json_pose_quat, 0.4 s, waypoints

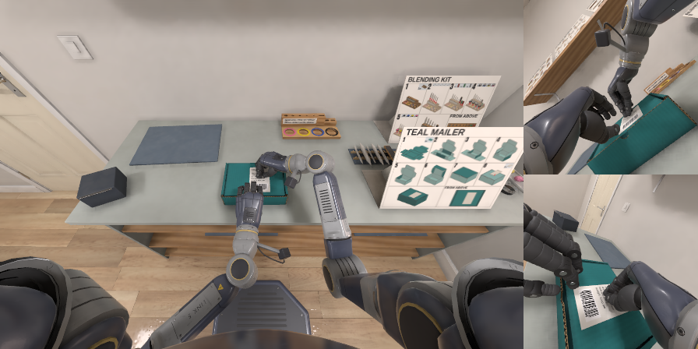R 507 8 88, 7 41 -91, 57 73 37, 0, tips 12 44 124, 20 50 125, 4 51 126, -12 51 122, -27 53 110. L 414 21 110, 81 3 -58, -58 14 -80, 16, tips 15 -31 125, 21 -62 125, 4 -63 125, -12 -63 121, -28 -65 110. Base. Head 0 52. Camera 108 0 606, 62 0 -79, 0 -100 0
{"right": {"position": [0.507, 0.008, 0.088], "rotation": [0.031, -0.299, -0.930, -0.210], "gripper": 0.000, "thumb": [0.012, 0.044, 0.124], "index": [0.020, 0.050, 0.125], "middle": [0.004, 0.051, 0.126], "ring": [-0.012, 0.051, 0.122], "little": [-0.027, 0.053, 0.110]}, "left": {"position": [0.414, 0.021, 0.110], "rotation": [0.353, -0.591, 0.666, -0.288], "gripper": 0.016, "thumb": [0.015, -0.031, 0.125], "index": [0.021, -0.062, 0.125], "middle": [0.004, -0.063, 0.125], "ring": [-0.012, -0.063, 0.121], "little": [-0.028, -0.065, 0.110]}, "base": [0.000, 0.000, 0.000], "head": [0.001, 0.906]}

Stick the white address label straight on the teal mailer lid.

{"right": {"position": [0.467, 0.008, 0.094], "rotation": [0.036, -0.299, -0.930, -0.210], "thumb": [0.016, 0.051, 0.121], "index": [0.020, 0.045, 0.123], "middle": [0.004, 0.047, 0.124]}, "left": {"position": [0.403, 0.078, 0.154], "rotation": [0.258, -0.612, 0.704, -0.253], "gripper": 0.029, "thumb": [0.015, -0.025, 0.125], "index": [0.021, -0.068, 0.125], "middle": [0.004, -0.068, 0.125], "ring": [-0.012, -0.068, 0.121], "little": [-0.028, -0.071, 0.110]}}
